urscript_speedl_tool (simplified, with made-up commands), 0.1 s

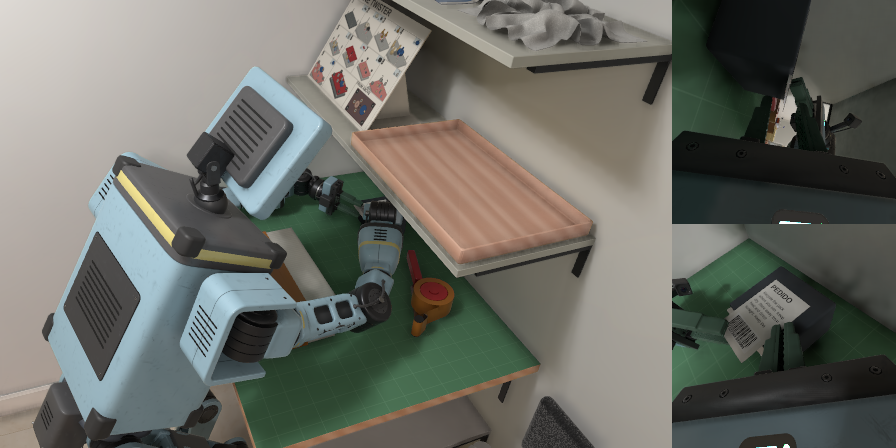R 216 951 1413, 14 55 82, 99 -1 -16, 3. L 138 965 1455, 87 12 -48, 10 -99 -7, 30. Base. Camera 1861, 4 58 82, 100 -7 0

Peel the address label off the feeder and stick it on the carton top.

right: speedl(in_tool([0.000, 0.000, 0.000, 0.00, 0.00, 0.00]), a=5)
right: rq_move(240)
left: speedl(in_tool([-0.004, 0.004, 0.000, 0.00, 0.00, 0.00]), a=5)
left: rq_move(255)
set_base([0.000, 0.000, 0.00])
